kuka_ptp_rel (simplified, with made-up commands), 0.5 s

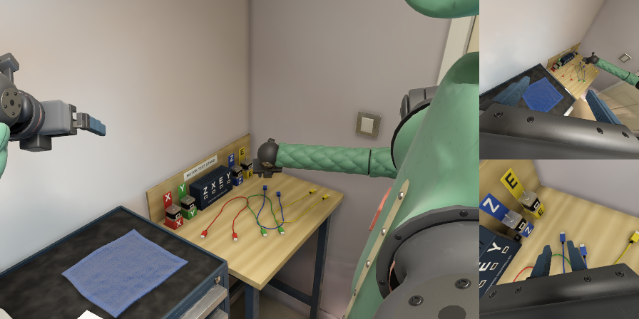R joints -15 56 8 95 18 -71 74, 587 -853 104, 26 -59 -76, -91 -42 1, 31. L joints 58 29 -38 120 -101 76 7, 698 -34 609, 23 -79 -57, -93 -35 11, 110. Torso joints 901. Base. Camera 174 443 887, 33 -82 -47, -93 -37 -1

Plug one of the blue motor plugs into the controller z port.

R: PTP_REL {A1 3.48, A2 -1.69, A3 -1.71, A4 -4.39, A5 -3.41, A6 -0.10, A7 2.75}
R: GRIP(28.1)
L: PTP_REL {A1 -0.03, A2 0.04, A3 0.03, A4 0.13, A5 -0.01, A6 0.00, A7 0.05}
